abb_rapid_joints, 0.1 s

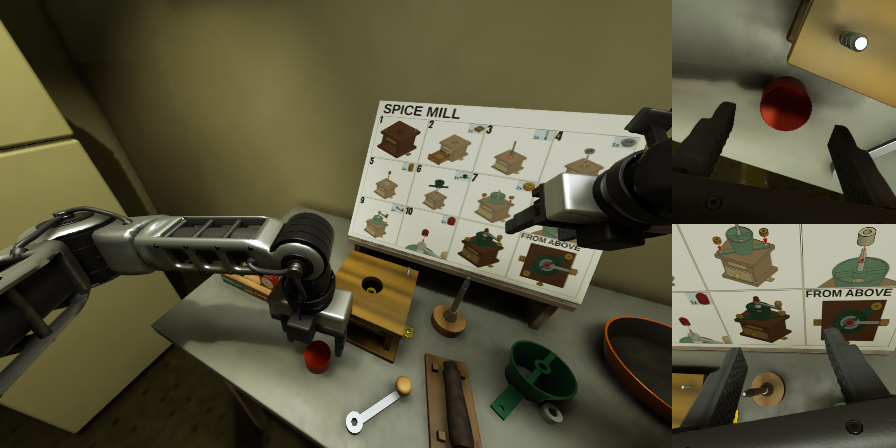R joints 118 73 -97 134 -106 85 70, 421 -273 1067, 61 -8 -78, -14 -99 -1, 61. L joints 77 29 -85 123 -100 95 81, 317 59 890, 0 0 -100, -21 -98 0, 74. Torso joints 378. Base. Camera 127 8 1268, 81 7 -58, 9 -100 0
T_ROB_R: MoveAbsJ [118.2,72.5,-96.7,134.3,-105.7,84.9,70.2], vmax, fine, tool0;
T_ROB_R: g_MoveTo 61.2;
T_ROB_L: MoveAbsJ [77.4,28.6,-84.5,122.8,-99.5,95.3,81.4], vmax, fine, tool0;
T_ROB_L: g_MoveTo 73.6;
Set_torso [378.2];
Set_base [0.0,0.0,0.0];

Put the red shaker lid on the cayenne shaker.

T_ROB_L: MoveAbsJ [77.3,28.6,-84.7,122.9,-99.6,95.3,81.5], vmax, fine, tool0;
Set_base [0.1,-0.1,0.0];
